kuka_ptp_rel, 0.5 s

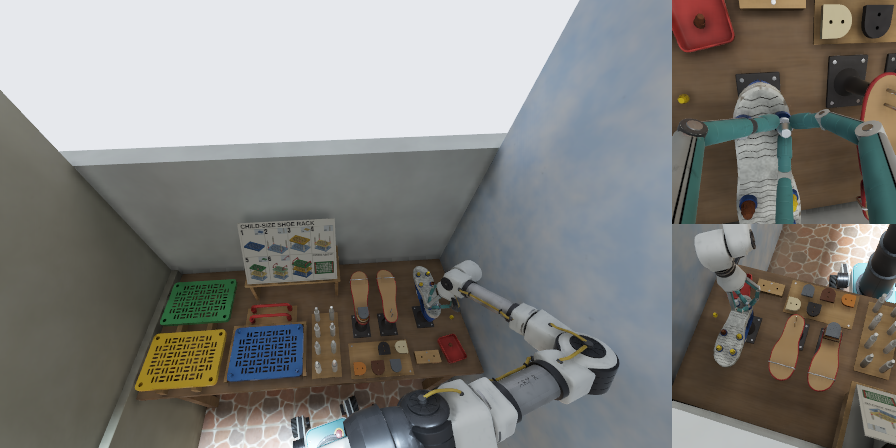R joints 43 94 -69 108 92 -59 -33, 380 -558 952, 6 15 -99, 70 70 15, 11, tips 0 -11 198, 10 6 199, -10 7 199. Torso joints 511. Base. Camera 48 -35 2033, 63 -18 -75, -28 -96 -1

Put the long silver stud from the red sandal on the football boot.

PTP_REL {A1 -0.07, A2 -0.09, A3 0.04, A4 -0.20, A5 0.06, A6 0.01, A7 -0.15}
GRIP(0.0)
SET_thumb({thumb_x 0.0, thumb_y 3.1, thumb_z -0.6})
SET_index({index_x -4.1, index_y -1.3, index_z -2.6})
SET_middle({middle_x 4.5, middle_y -2.4, middle_z -2.1})
